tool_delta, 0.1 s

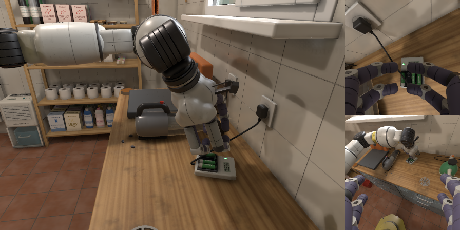R -348 6 282, 57 63 53, 56 18 -81, 202, tips 29 -117 235, 29 116 235, -29 116 235, -29 -116 235. L 144 348 573, 47 83 29, -16 40 -90, 19, tips 30 23 211, 29 -22 211, -29 -23 210, -29 23 210. Camera 476, 1 43 90, 100 -1 0

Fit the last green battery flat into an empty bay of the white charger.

R500500500r500500500 L498498497499499500503t500503500i500497500m500497500r500503500
